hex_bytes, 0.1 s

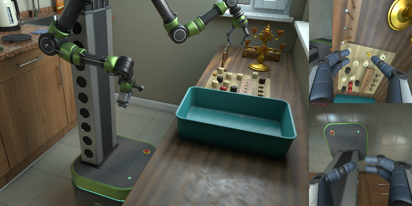R -126 634 1190, -12 99 3, -29 -1 -96, 19, tips 0 -19 130, 12 18 131, -12 17 130. L 506 418 1629, 0 100 0, 97 0 -23, 51, tips 0 35 146, 12 -33 147, -12 -34 147. Base. Camera 1376, 1 46 89, 100 -3 0

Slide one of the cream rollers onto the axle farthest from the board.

800800800800800800D8C80080080080080080080080080077791A8137FF7FA81F96D800800800800800800800800800800800800
